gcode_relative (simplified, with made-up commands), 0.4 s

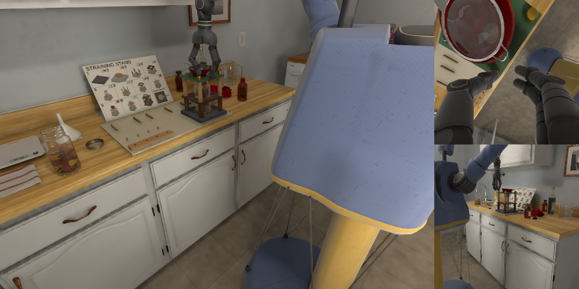R 594 -79 1175, 7 0 -100, -97 -24 -7, 31, tips 0 -28 177, 15 25 178, -15 25 178. Base. Camera -35 776 1426, 48 -71 -52, -84 -54 -2

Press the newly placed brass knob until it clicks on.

G91 G1 X-8.3 Y-12.8 Z36.0 A0.0 B0.7 C0.0 S29.8
